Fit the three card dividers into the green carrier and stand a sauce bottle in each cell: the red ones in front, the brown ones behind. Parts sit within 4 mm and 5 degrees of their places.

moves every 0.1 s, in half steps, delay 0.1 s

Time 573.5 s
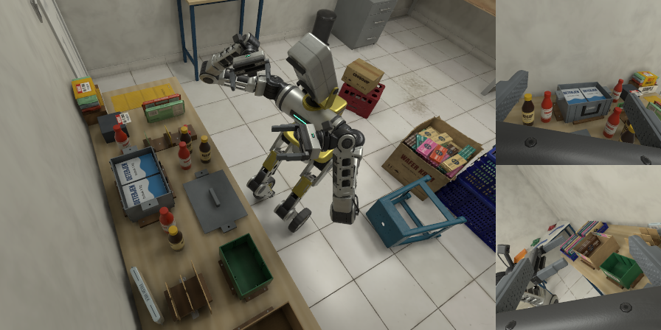C554 R515645431502507400407537501110e474695512 L535661384400507493494505600110e608720357

hold
R500494500 L500494500
R500480500e500480500 L500480500e500480500
R500464500e500464500 L500464500e500464500
R501452502e499454498 L500452500e500454500
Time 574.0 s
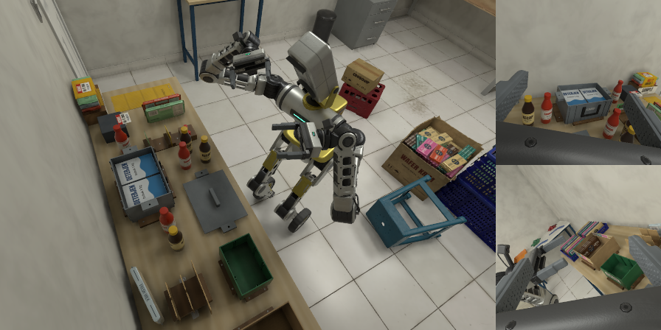C554 R515639431502507400407537501110e474690512 L535655384400507493494505600110e607715357

R500450500e501452497 L500450500e497450499
R500454500e501456497 L500454500e497454499
R500464500e500464500 L500466500e500464500
R500480500e498476507 L500480500e505480502
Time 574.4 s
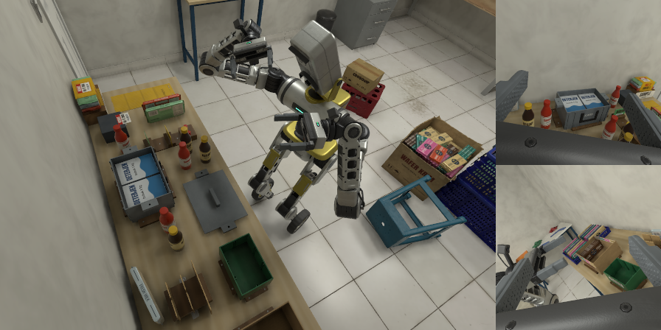C554 R515630431502507400407537501110e474681512 L535646384400507493494505600110e607706357

hold
hold
hold
hold
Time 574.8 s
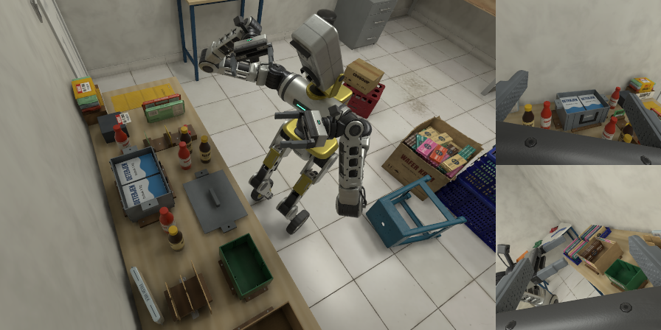C554 R515630431502507400407537501110e474680513 L535646384400507493494505600110e608705357

hold
B504500505
B513500518
B526501534
R497502492 L498502494 B538502550
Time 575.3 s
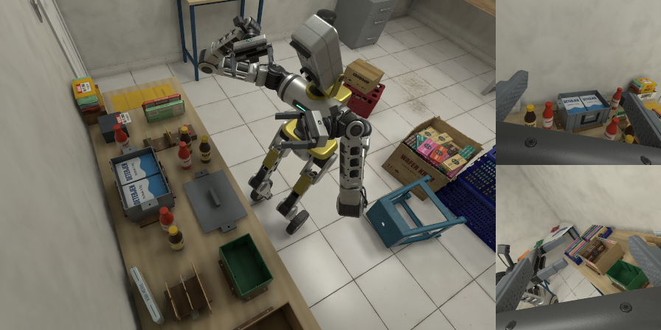C554 R514630427505507400407537498110e468680503 L536646380401507490490506599110e610705354

L500502494 B546502561
R500500496 B550503568
B551503569
B548503564
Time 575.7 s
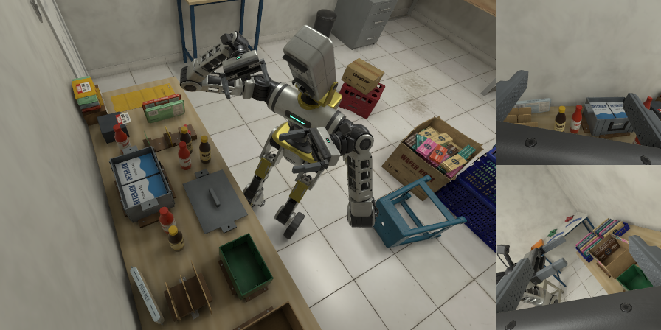C554 R512630397523507403409537481110e452680462 L542646355404507472472505596110e620705344

R502500499 B542502555
B532502542
R501498504 B519501526
L500498504 B506500512
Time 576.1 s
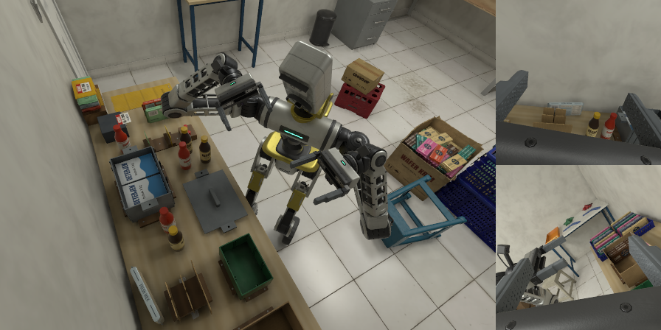C554 R514630372537507408413537468110e446680432 L550646336410507458458505591110e628705337

R499498509 B499500512
B498500526
R501500497 B500500543
B501500557
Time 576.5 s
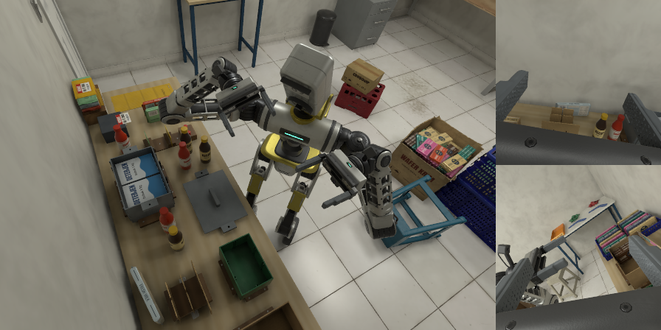C554 R518630370543507410415537462110e447680424 L556646335412507453453506588110e635705342

R501500497 L502500499 B501500565
R503500501 B500500569
B500500567
B500500561
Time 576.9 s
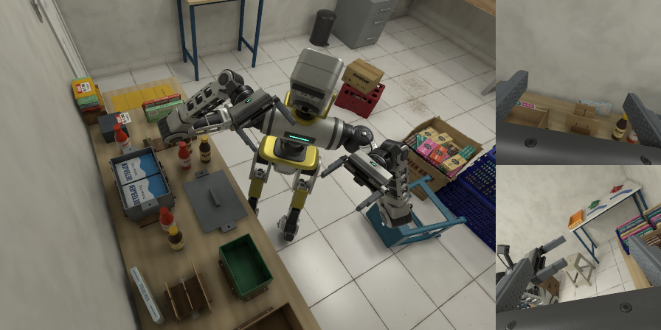C554 R534630360559507420424537447110e454680399 L578646334423507437437505577110e654705356

B500500550
B500500535
B500500518
R496500501 L497500499
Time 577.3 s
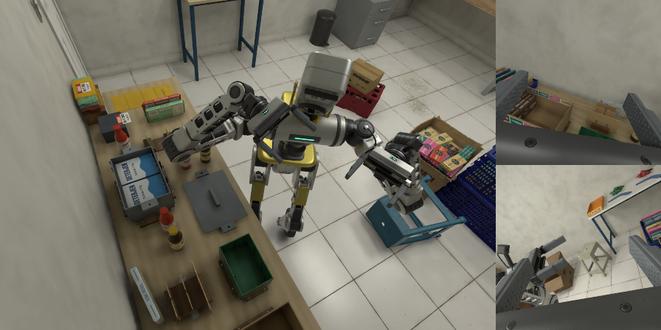C554 R546630356570507428432537437110e460680386 L592646335432507427427505568110e664705366

hold
hold
hold
R499502498500500500460 L504500499
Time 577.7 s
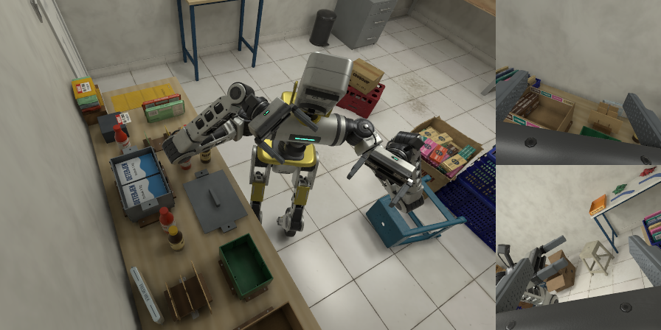C554 R545630356570507429432537437110e459680387 L592646335432507427427505568110e663705366

R490514491501500504460 L517500500
R480528482505500507460 L536500500
R466548466509500512460 L563500498
R454566455512502515460 L586500496
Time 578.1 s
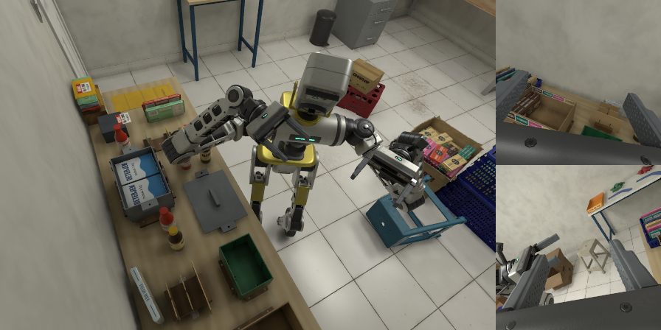C554 R542634353569511429430536438070e457684389 L597646335432507427427505568110e668707369

R447578447513502519500 L600500495
R444582446514500520500 L603500496e539524541
R443582444514500520500 L600500495e530522536
R441582445514502520500 L590500495e524516530
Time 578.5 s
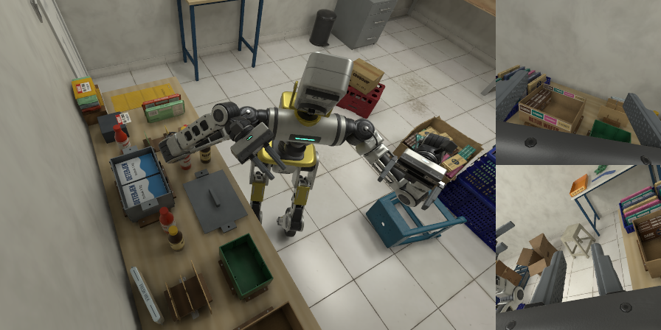C554 R531651342566527430426532441030e451693397 L619646334432507427427505568110e677712378

R441584445514502520500 L569500496e516508520
R441582445514502520500 L546500498
R441582445514502520500 L523502498
R441582445514502520500
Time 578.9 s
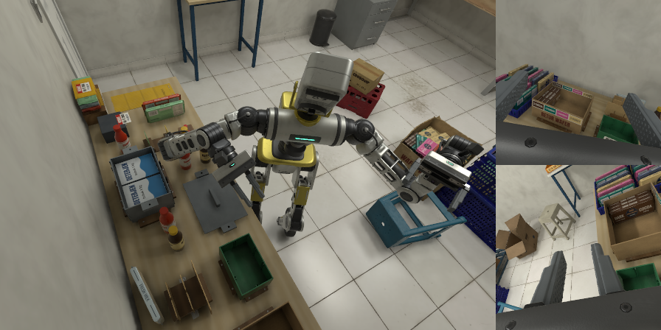C554 R518668330561543433421526445030e449697401 L632646334432507427427505568110e679714381

R441582445514502520500
R440582446514502520500
R442582447514502520500
R442580447514502520500
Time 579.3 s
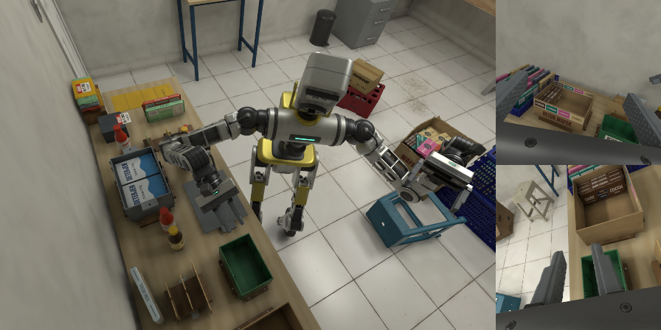C554 R506686318552558438417520448030e450700401 L632646334432507427427505568110e679714381

R442580447514502520500
R440580446514502520500
R440580446514502520500
R440580447513502519500
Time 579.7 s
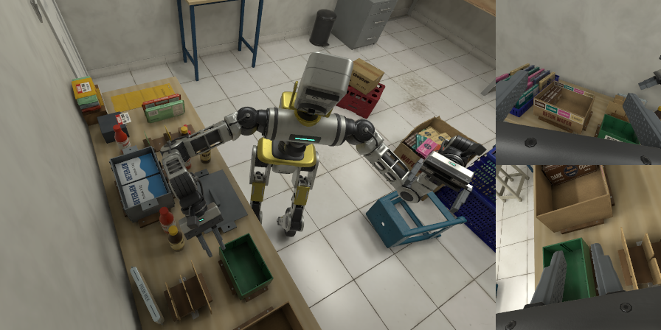C554 R491705305541573445414512451030e453702395 L632646334432507427427505568110e679714381

R440578447511502519500
R440578447512502521500
R443574449511502519500
R449568455510502516500
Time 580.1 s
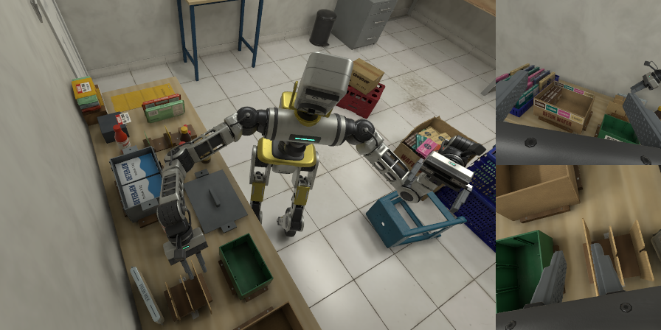C554 R480720296531582452412505452030e459703387 L632646334432507427427505568110e679714381

R462556467507502512500
R478538480503500509500
R490518491502500506500
hold
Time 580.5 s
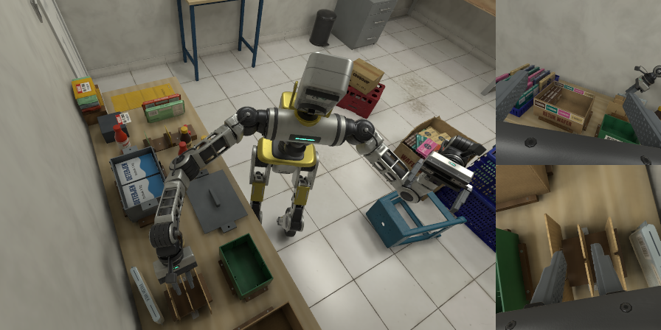C554 R473731290524586456412500452030e463703383 L632646334432507427427505568110e679714381

hold
hold
R500516500
R501536502
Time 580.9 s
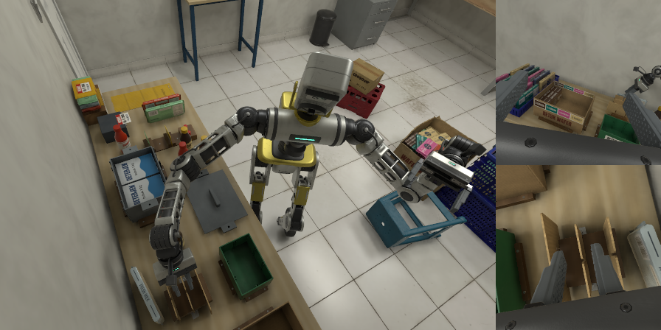C554 R473732289524587456412500452030e463703383 L632646334432507427427505568110e679714381

R503558501
R503570501
R503570501
R501558502
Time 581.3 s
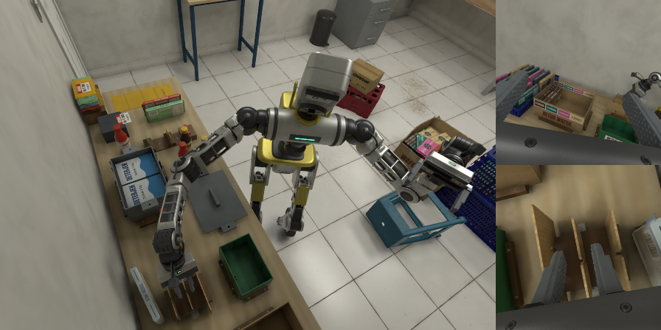C554 R474744290524587456412500452030e463709385 L632646334432507427427505568110e679714381

R500540500
R500524500500500500470
R500510500
hold
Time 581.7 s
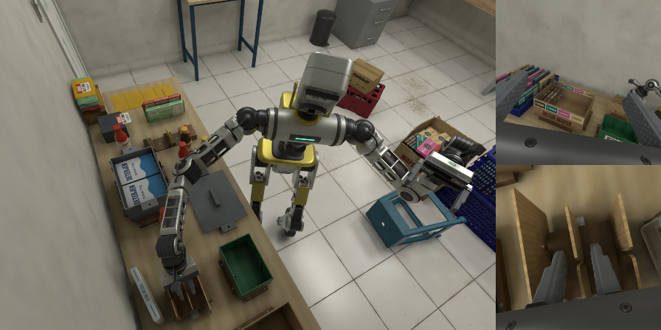C554 R474752290524587456412500452002e463711386 L632646334432507427427505568110e679714381

hold
R500498500
R500484500
R500466500
R500444500
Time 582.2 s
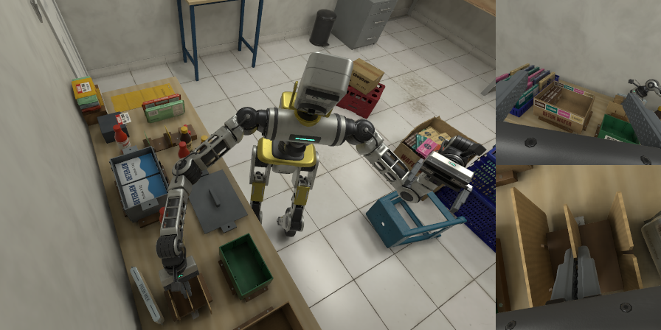C554 R474750290524587456412500452002e463710385 L632646334432507427427505568110e679714381

R500428500
R500412500
R504404500500502500500
R514414503500512500500
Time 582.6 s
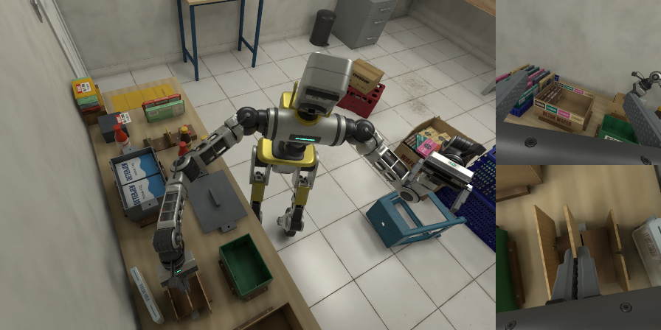C554 R474733290524587456412500453002e463703384 L632646334432507427427505568110e679714381

R526436507500524500500
R539464513500536500500
R549486516500546500500
R554498519500552500500
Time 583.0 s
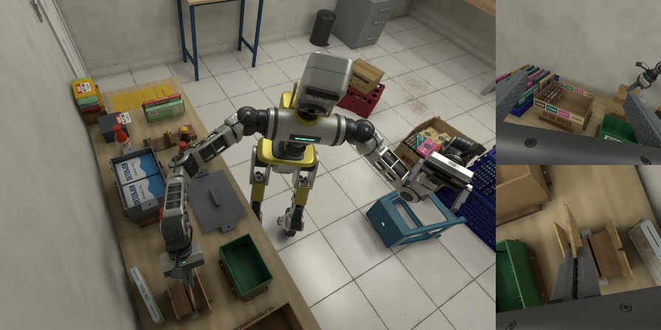C554 R480722292514587452404500471002e461701385 L632646334432507427427505568110e679714381

R556502520499554498500
R557502522501552497500
R555500522502552499500
R557500522500552500500
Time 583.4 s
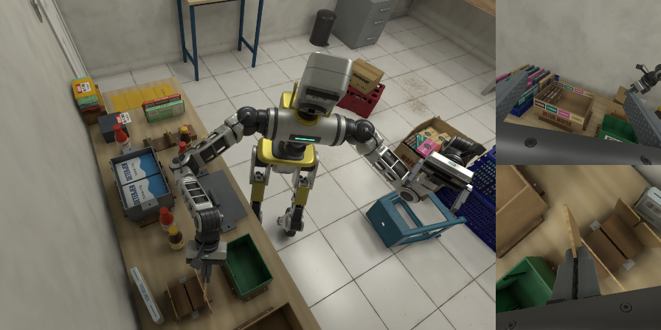C554 R493722297493587451401500514002e464702382 L632646334432507427427505568110e679714381

R557500522500554500500
R555500522500554500500
R556500524500554500500e546484462
R556500526500552500500e544474464
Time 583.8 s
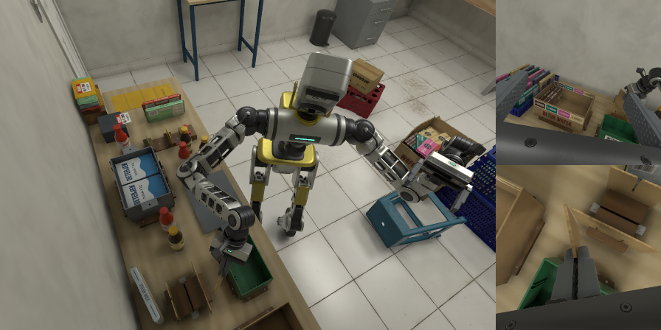C554 R504722301476586456412500547002e473701374 L632646334432507427427505568110e679714381

R556500526499552498500e550464462
R556502526501552497500e551464466
R554504525502552499500e555468469
R546516521500544500500e549480476
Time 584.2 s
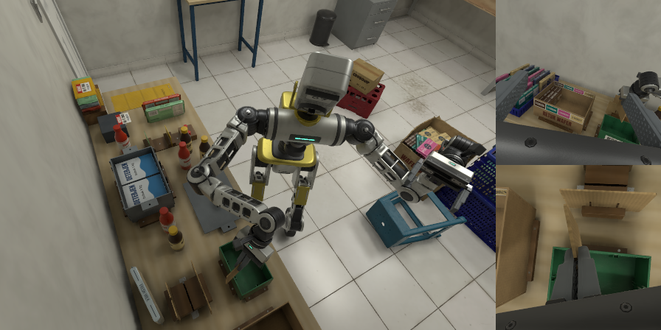C554 R516722307462587468435500576002e484694366 L632646334432507427427505568110e679714381

R536530517500534500500e535490485
R521538510499520498500e518492491
R508536504e500496500
R500522500e494498502
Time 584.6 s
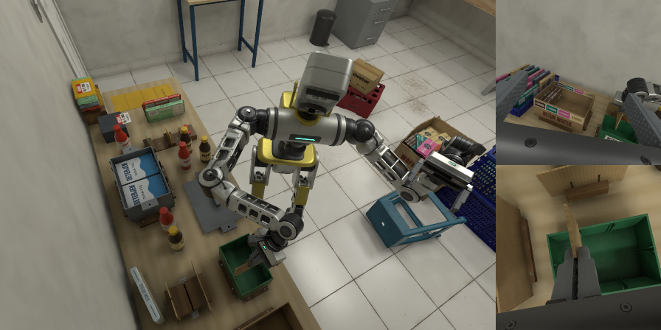C554 R523728310456586476453500588002e489692364 L632646334432507427427505568110e679714381

hold
hold
hold
R500508500
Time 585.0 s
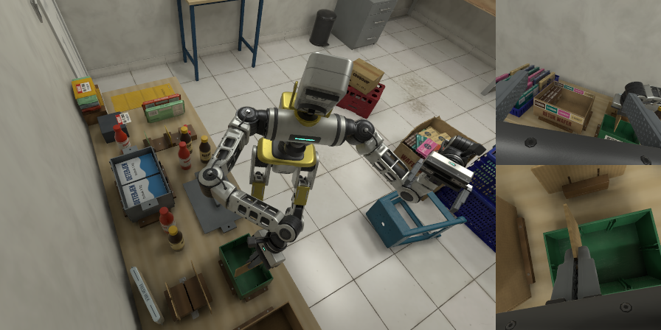C554 R523730310456587476453500588002e489692364 L632646334432507427427505568110e679714381

R500516500e496494501
R500524500e496490501
R500528500500498500500e497488499
R500538500e498496501
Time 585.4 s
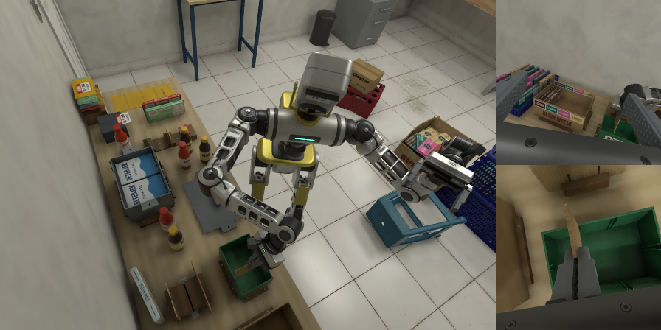C554 R523733310456586476453501588002e488690365 L632646334432507427427505568110e679714381

R497550499e498510501 L499500498
R499556498
R500562500
R500558500
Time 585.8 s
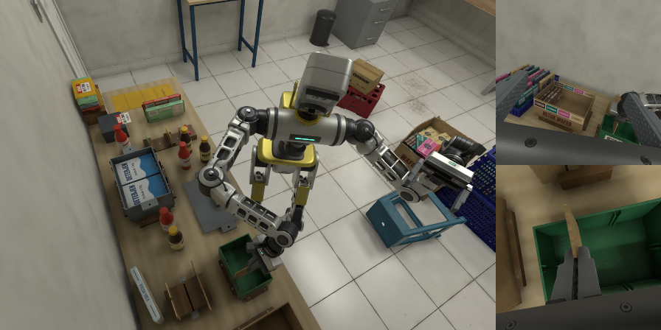C554 R523744309456587476452500588002e488694365 L632646334432507427427505568110e679713381

R500544500
R500528500
R500518500
hold
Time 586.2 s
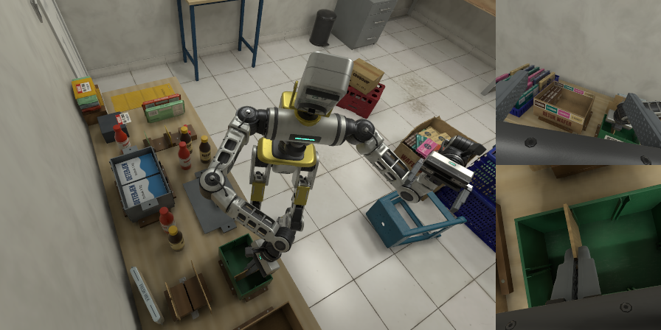C554 R523752309456587476452500588002e488698365 L632646334432507427427505568110e679713381

R500504500
hold
hold
R500504500500500500518
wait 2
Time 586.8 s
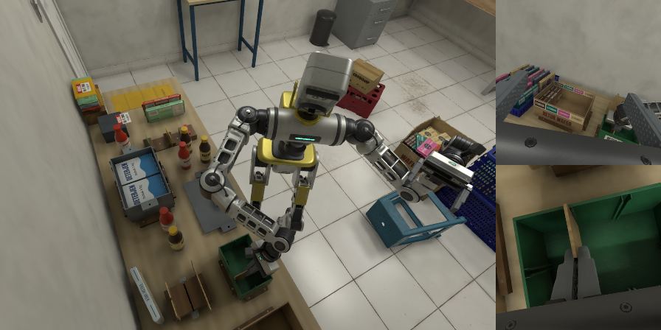C554 R523753309456587476452500588020e488698365 L632646334432507427427505568110e679713381

hold
R500490500
R500474500
R500450500
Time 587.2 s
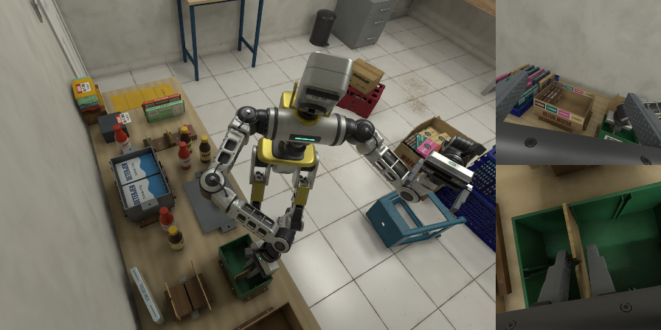C554 R523752309456587476452500588020e488697365 L632646334432507427427505568110e679713381

R497426499
R483424494500490500500
R461446482501474502500
R445472473500458500510
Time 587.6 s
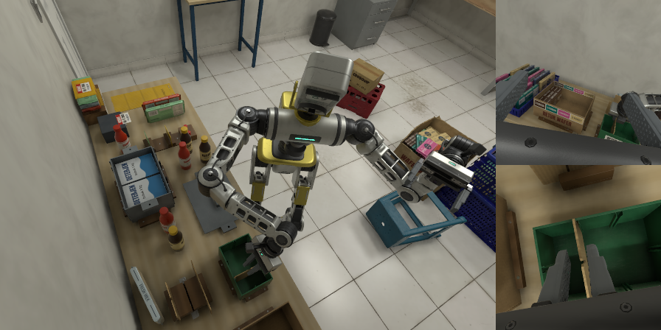C554 R520738308458587473447500585020e484690367 L632646334432507427427505568110e679713381

R435490468500450500500
R431498468500448500500
R429500469500448500500
R431500468500448500500
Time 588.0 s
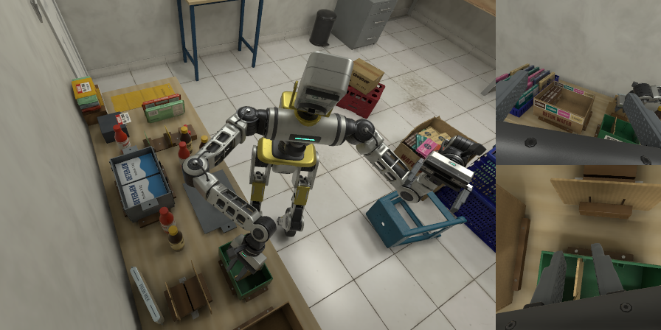C554 R506735302470587460421500561030e470689375 L632646334432507427427505568110e679713381

R431502468500448500500
R431502468500446500500
R431500470500446500500
R432500472500446500500
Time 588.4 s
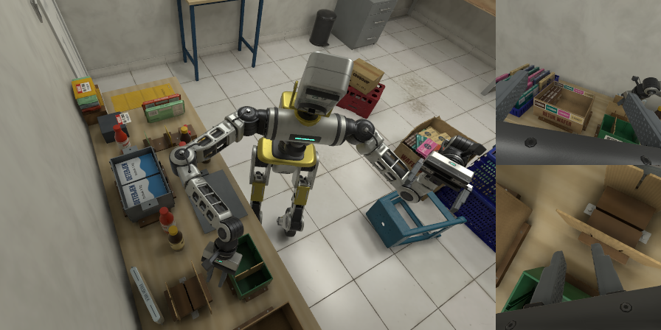C554 R491736295487587452404500527030e460690384 L632646334432507427427505568110e679713381

R432500472500448500500
R432500472500448500500
R432500472499446503500
R433500474498448501500
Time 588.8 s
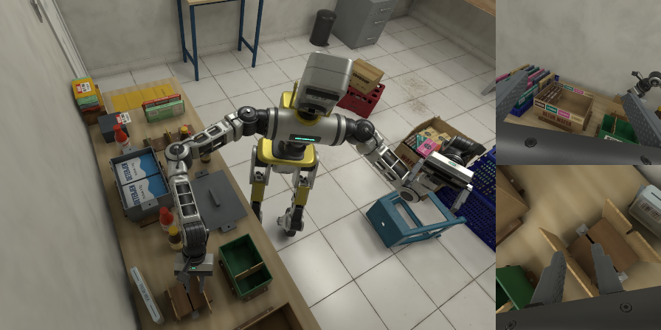C554 R477735289506587451401501489030e459692386 L632646334432507427427505568110e679713381

R437500474498450501500
R447500479499458503500
R463500486499470503500
R478500493501484502500
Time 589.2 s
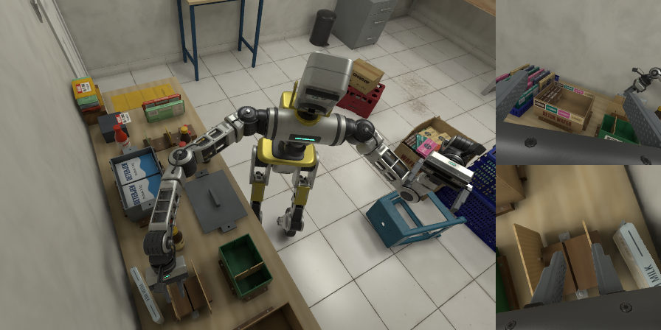C554 R465736284522586455410500457030e465693379 L632646334432507427427505568110e679713381

R490500497500494500500
hold
hold
R498514501
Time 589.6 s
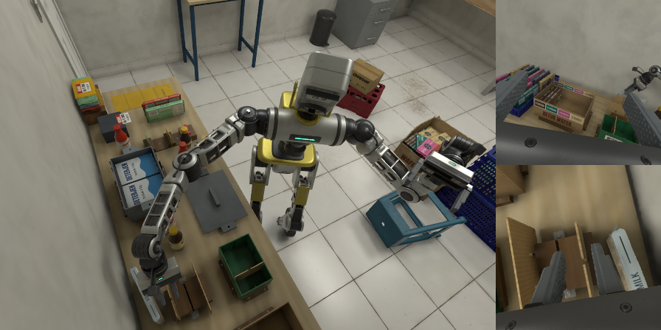C554 R463736284524586456412501453030e467692378 L632646334432507427427505568110e679713381

R498528501
R500546500
R502556499
R502554499
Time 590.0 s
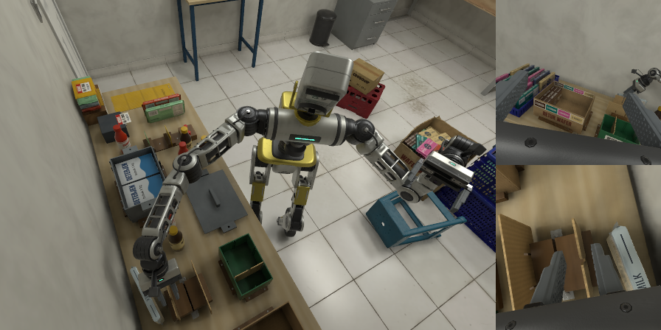C554 R463743284524587456412500453030e467696378 L632646334432507427427505568110e679713381

R500544500
R498532501
R500520500500498500470
hold
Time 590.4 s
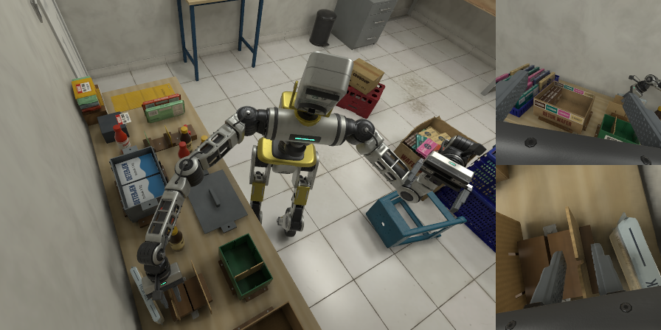C554 R463751284524586456412500453030e468699377 L632646334432507427427505568110e679713381

R500502500
hold
R500496500
R500482500
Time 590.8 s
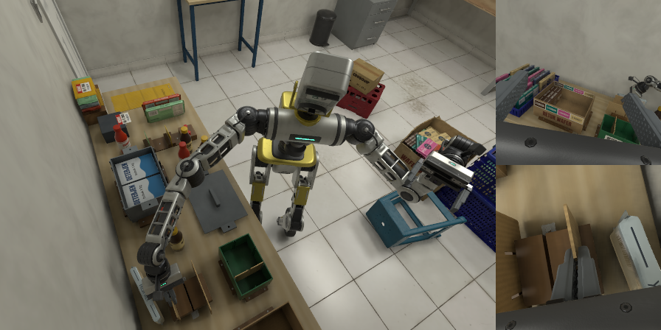C554 R463752284524587456412501452002e469700377 L632646334432507427427505568110e679713381

R500466500
R500446500
R500430500
R500412500
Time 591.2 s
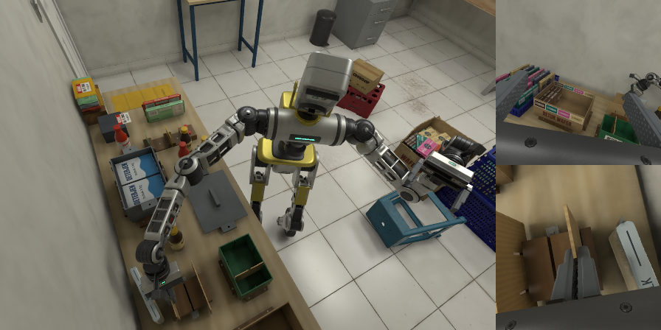C554 R463743284524586456412501452002e467695378 L632646334432507427427505568110e679713381

R503404501500502500500
R512414510500512500500
R526434518501524502500
R543464529500536500500
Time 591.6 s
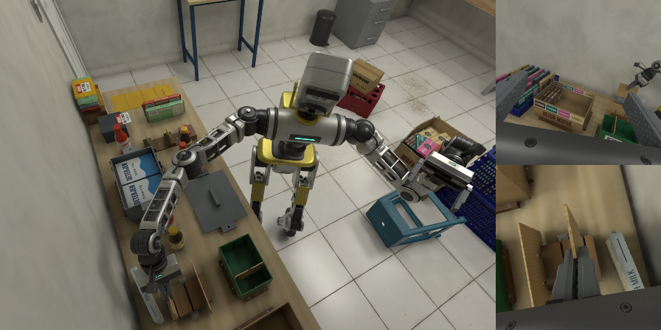C554 R465725285521587455409500458002e463687381 L632646334432507427427505568110e679713381

R554488538500546500500e457486550
R560500542499552498500
R563500543499552498500
R565500542501552497500
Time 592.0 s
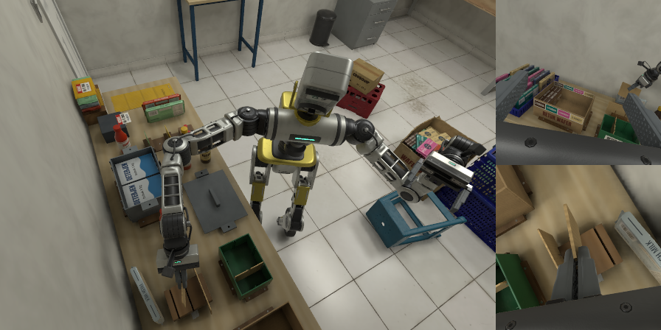C554 R476722293505586450400500490002e456685390 L632646334432507427427505568110e679713381

R563500543501554497500
R563502545502554499500
R561500546500554500500
R560500546500554500500
